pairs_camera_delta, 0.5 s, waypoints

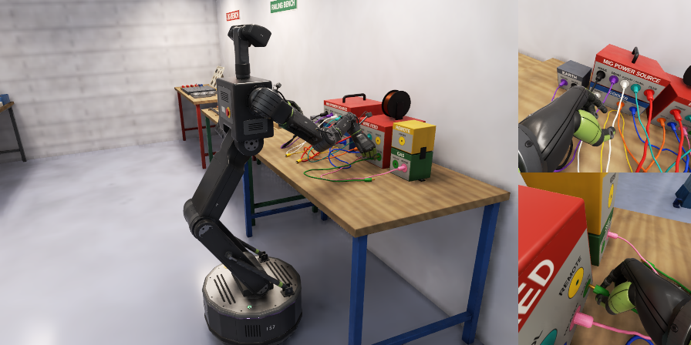R 564 -78 1866, 44 70 56, 30 48 -83, 4, tips 16 34 124, 15 60 126, 7 45 62, -11 43 55, -22 42 51. L 230 -335 2164, 66 72 -23, -60 31 -74, 19, tips 15 -23 124, 15 -70 126, 6 -43 74, -10 -40 66, -21 -39 60. Base. Camera 1457, -5 -94 -34

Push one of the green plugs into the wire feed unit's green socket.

R: position x=-2 y=+1 z=+2 rotation rx=-0.2 ry=-6.7 rz=-2.8 grip=-4 thumb thumb_x=+2 thumb_y=+16 thumb_z=-5 index index_x=+2 index_y=-16 index_z=-6 middle middle_x=+0 middle_y=+0 middle_z=+1 ring ring_x=+0 ring_y=+0 ring_z=+0 little little_x=+1 little_y=-1 little_z=+1 | L: position x=+0 y=+0 z=+0 grip=-1 thumb thumb_x=+0 thumb_y=+0 thumb_z=+0 index index_x=+0 index_y=+0 index_z=+0 middle middle_x=+0 middle_y=+0 middle_z=-1 ring ring_x=+0 ring_y=+0 ring_z=+0 little little_x=+0 little_y=+0 little_z=+0 | base forward=+0 left=+0 turn_left=+0.0
